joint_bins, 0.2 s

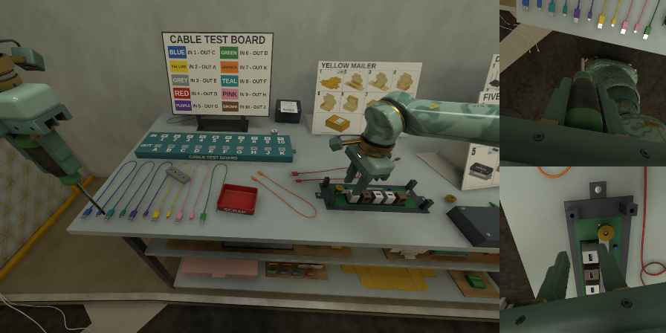R joints 114 45 -114 94 -108 91 -79, 532 -263 86, 0 -1 -100, 99 15 0, 34. L joints 147 68 -111 119 161 -127 95, 382 322 271, 0 0 -100, -2 -100 0, 29. Torso joints 283. Base. Camera 172 4 474, 74 4 -68, 5 -100 0

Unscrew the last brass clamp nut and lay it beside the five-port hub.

122 127 135 125 123 133 208 73 128 128 128 128 128 128 128 44 128 128 128 128
